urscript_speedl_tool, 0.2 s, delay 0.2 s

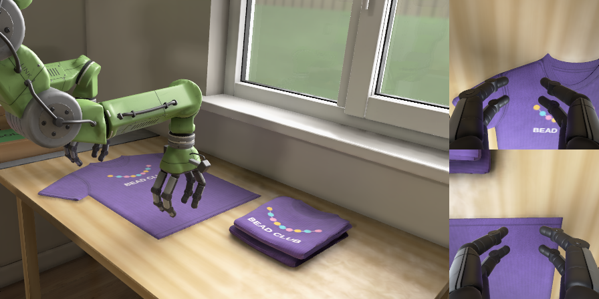R -77 462 929, 0 100 0, -68 0 -73, 51, tips 18 -33 147, 18 33 146, -18 33 146, -18 -34 147. L -376 464 1207, 0 100 -1, 69 1 73, 52, tips 18 34 146, 18 -34 147, -18 -34 147, -18 34 147. Base. Camera 513, 2 32 95, 100 -7 0

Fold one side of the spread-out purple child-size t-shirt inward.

speedl(in_tool([-0.002, -0.002, 0.033, 0.00, 0.00, 0.00]), a=5) # right
rq_move(152) # right
set_thumb([0.000, 0.000, 0.000]) # right
set_index([0.000, 0.000, 0.000]) # right
set_middle([0.000, 0.000, 0.000]) # right
set_ring([0.000, 0.000, 0.000]) # right
speedl(in_tool([0.001, 0.003, 0.033, 0.00, 0.00, 0.00]), a=5) # left
rq_move(149) # left
set_thumb([0.000, 0.000, 0.000]) # left
set_index([0.000, 0.000, 0.000]) # left
set_middle([0.000, 0.000, 0.000]) # left
set_ring([0.000, 0.000, 0.000]) # left
set_base([0.000, 0.000, 0.00])
